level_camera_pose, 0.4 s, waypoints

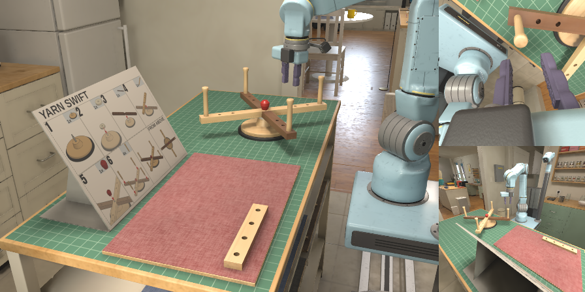R 201 322 1175, -1 100 1, -57 -1 82, 32. Base. Camera 551, -1 40 92, 100 2 0
R550581544499600501443499582032 B500500500

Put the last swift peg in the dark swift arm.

R550571544500600501442499582032
